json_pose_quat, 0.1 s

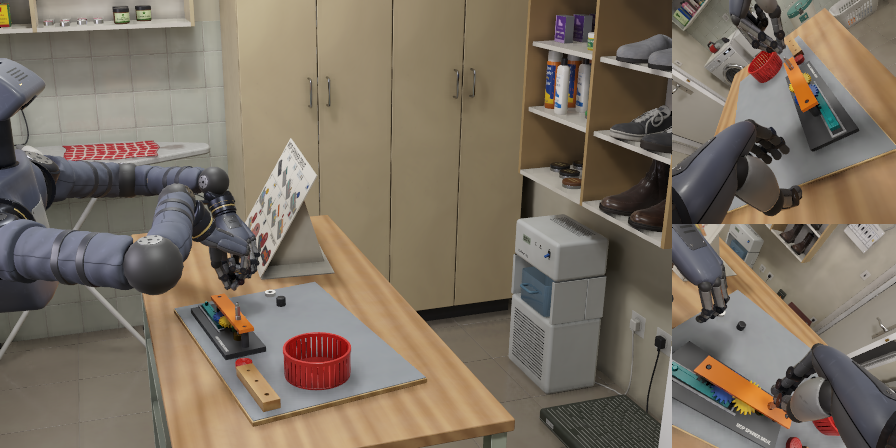R 488 -56 144, 1 0 -100, 97 25 1, 0, tips 14 40 124, 23 48 125, 6 50 125, -10 41 61, -21 40 55. L 504 161 78, 0 0 -100, -39 92 0, 45, tips 15 -17 124, 21 -77 126, 4 -77 125, -12 -78 122, -27 -80 109. Base. Camera 399 -1708 828, 18 93 -32, 98 -19 -1
{"right": {"position": [0.488, -0.056, 0.144], "rotation": [0.004, 0.612, 0.791, 0.000], "gripper": 0.000, "thumb": [0.014, 0.040, 0.124], "index": [0.023, 0.048, 0.125], "middle": [0.006, 0.050, 0.125], "ring": [-0.010, 0.041, 0.061], "little": [-0.021, 0.040, 0.055]}, "left": {"position": [0.504, 0.161, 0.078], "rotation": [0.002, 0.200, -0.980, -0.001], "gripper": 0.045, "thumb": [0.015, -0.017, 0.124], "index": [0.021, -0.077, 0.126], "middle": [0.004, -0.077, 0.125], "ring": [-0.012, -0.078, 0.122], "little": [-0.027, -0.080, 0.109]}, "base": [0.000, 0.000, 0.000]}

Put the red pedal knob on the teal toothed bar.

{"right": {"position": [0.492, -0.106, 0.132], "rotation": [0.002, 0.597, 0.802, -0.002], "gripper": 0.029, "thumb": [0.015, 0.020, 0.125], "index": [0.025, 0.071, 0.127], "middle": [0.006, 0.071, 0.126], "ring": [-0.010, 0.041, 0.062], "little": [-0.021, 0.039, 0.058]}, "left": {"position": [0.543, 0.169, 0.078], "rotation": [0.000, 0.244, -0.970, 0.000], "thumb": [0.015, -0.016, 0.124]}}
